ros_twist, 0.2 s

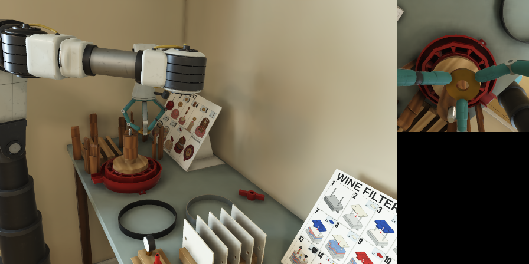R 394 -196 197, 0 0 -100, -99 13 0, 35, tips 0 -23 166, 22 12 167, -22 11 167. Base. Camera -320 -1073 674, 70 61 -37, 67 -74 6

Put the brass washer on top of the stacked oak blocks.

twist: {linear: {x: -0.019, y: 0.179, z: 0.005}, angular: {x: 0.00, y: 0.00, z: 0.00}}
gripper: {position: 0.020}
thumb: {thumb_x: 0.000, thumb_y: 0.000, thumb_z: 0.000}
index: {index_x: 0.000, index_y: 0.000, index_z: 0.000}
middle: {middle_x: 0.000, middle_y: 0.000, middle_z: 0.000}
cmd_vel: {linear: {x: 0.000, y: 0.000}, angular: {z: 0.00}}
